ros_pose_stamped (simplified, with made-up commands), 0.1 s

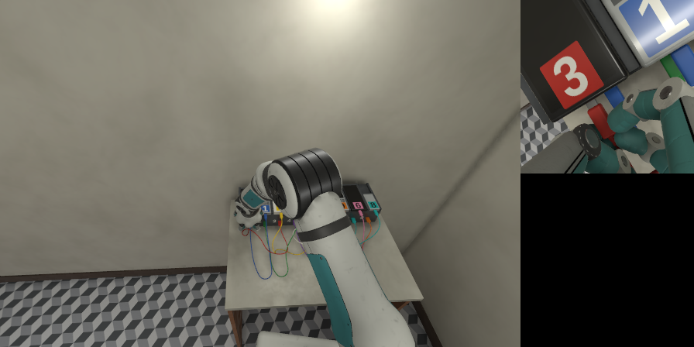R 613 314 86, 36 8 -93, -91 -17 -37, 20, tips 0 28 100, 13 -3 132, 8 11 131, -9 10 131, -12 -4 132. Base. Camera 24 198 922, 72 8 -69, 11 -99 0
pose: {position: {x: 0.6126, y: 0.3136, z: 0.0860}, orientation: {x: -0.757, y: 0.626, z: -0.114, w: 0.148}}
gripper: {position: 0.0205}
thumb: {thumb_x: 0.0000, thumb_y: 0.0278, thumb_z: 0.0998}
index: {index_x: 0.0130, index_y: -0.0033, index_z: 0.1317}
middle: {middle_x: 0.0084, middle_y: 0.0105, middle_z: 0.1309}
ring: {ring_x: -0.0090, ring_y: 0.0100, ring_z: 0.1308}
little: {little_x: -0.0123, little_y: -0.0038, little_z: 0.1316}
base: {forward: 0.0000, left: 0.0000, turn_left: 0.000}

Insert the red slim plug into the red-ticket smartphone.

pose: {position: {x: 0.6178, y: 0.3150, z: 0.0868}, orientation: {x: -0.757, y: 0.626, z: -0.115, w: 0.149}}
gripper: {position: 0.0056}
thumb: {thumb_x: 0.0000, thumb_y: 0.0278, thumb_z: 0.0997}
index: {index_x: 0.0067, index_y: -0.0027, index_z: 0.1274}
middle: {middle_x: 0.0057, middle_y: 0.0086, middle_z: 0.1288}
ring: {ring_x: -0.0061, ring_y: 0.0085, ring_z: 0.1288}
little: {little_x: -0.0056, little_y: -0.0023, little_z: 0.1267}
base: {forward: 0.0001, left: 0.0000, turn_left: 0.000}
